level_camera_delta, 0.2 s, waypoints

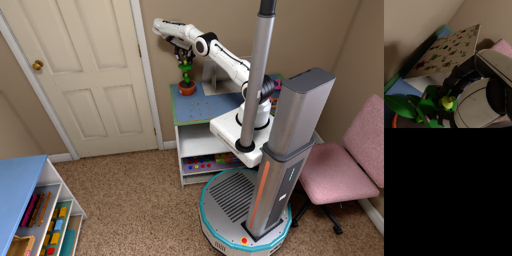R -77 750 1532, 3 100 1, 99 -3 16, 25, tips 20 44 176, 33 90 178, 8 91 178, -14 61 80, -31 59 72. Base. Camera 1766, -2 67 74, 100 4 0

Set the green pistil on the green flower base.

R500499500500500500509t501495500i500505500m501504500r500498505l500498507 B500500500
